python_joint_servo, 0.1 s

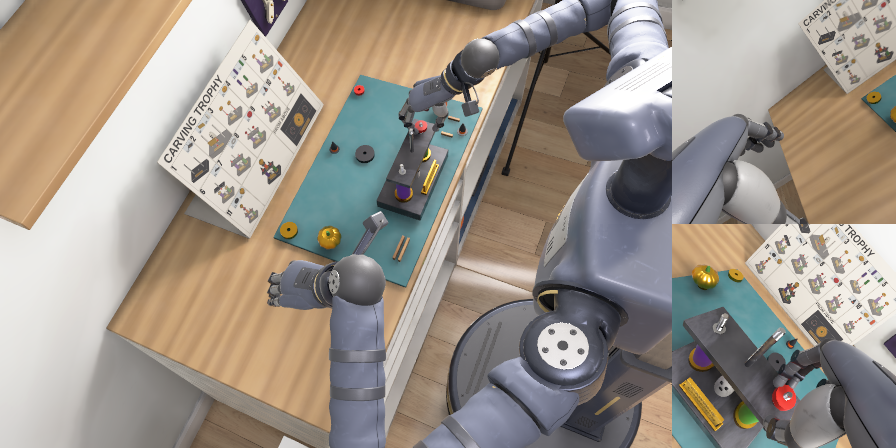R joints 30 73 -45 127 52 -56 34, 452 -261 964, 0 2 -100, 94 35 1, 32, tips 16 25 124, 23 69 125, 7 75 126, -10 40 66, -22 40 59. L joints 80 66 -57 133 70 -94 61, 449 243 1162, 0 -1 -100, -100 0 0, 96, tips 15 12 123, 21 -106 124, 4 -106 125, -13 -107 122, -28 -104 102. Torso joints 761. Base. Camera 152 502 2114, 30 -36 -88, -90 -41 -13
right.servo_j([0.526, 1.266, -0.780, 2.215, 0.899, -0.969, 0.591])
right.gripper.move(0.032)
right.move_thumb(0.016, 0.025, 0.124)
right.move_index(0.023, 0.069, 0.125)
right.move_middle(0.007, 0.075, 0.126)
right.move_ring(-0.010, 0.040, 0.066)
right.move_little(-0.022, 0.040, 0.059)
left.servo_j([1.395, 1.146, -0.992, 2.318, 1.219, -1.636, 1.064])
left.gripper.move(0.096)
left.move_thumb(0.015, 0.012, 0.123)
left.move_index(0.021, -0.106, 0.124)
left.move_middle(0.004, -0.106, 0.125)
left.move_ring(-0.013, -0.107, 0.122)
left.move_little(-0.028, -0.104, 0.102)
torso.move(0.761)
base.move(0.000, 0.000, 0.000)

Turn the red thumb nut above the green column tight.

right.servo_j([0.554, 1.256, -0.774, 2.125, 0.971, -0.952, 0.499])
right.gripper.move(0.029)
right.move_thumb(0.015, 0.024, 0.124)
right.move_middle(0.007, 0.069, 0.125)
right.move_ring(-0.010, 0.041, 0.066)
left.servo_j([1.394, 1.147, -0.992, 2.317, 1.219, -1.635, 1.063])
